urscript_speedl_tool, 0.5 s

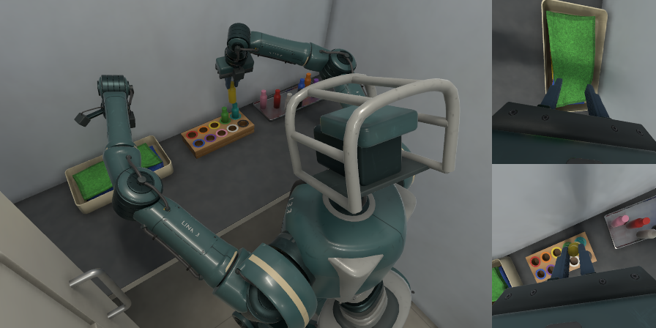R -57 595 898, -15 93 34, 92 1 39, 18. L -382 627 643, -27 96 6, -39 -16 91, 44. Base. Camera 781, -1 75 67, 100 2 0

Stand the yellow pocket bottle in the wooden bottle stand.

speedl(in_tool([-0.033, -0.135, 0.026, 0.00, 0.00, 0.00]), a=5) # right
rq_move(226) # right
speedl(in_tool([0.000, 0.000, 0.000, 0.00, 0.00, 0.00]), a=5) # left
rq_move(153) # left
set_base([0.000, 0.000, 0.000])
